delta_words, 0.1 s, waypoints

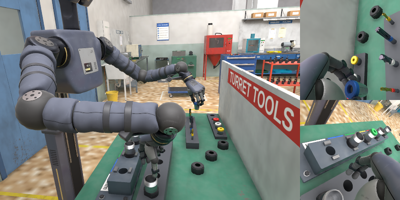R -14 363 507, 0 100 1, -37 -1 93, 56, tips 15 11 124, 24 82 125, 7 83 125, -10 40 65, -22 39 59. L 252 345 1039, 24 96 12, -44 0 90, 24, tips 16 -25 124, 23 -65 125, 6 -63 125, -10 -42 57, -22 -41 52. Base. Camera 494, -1 29 96, 100 4 0

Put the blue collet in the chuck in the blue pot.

R right 2 down 2 near 14 tipnear 1 ccw 2 close 1t500500500i500500500m500500500r500500500l500501499 L left 20 up 6 near 22 ccw 3 close 15t501480494i498510497m500509496r500500500l500499499 B500500500
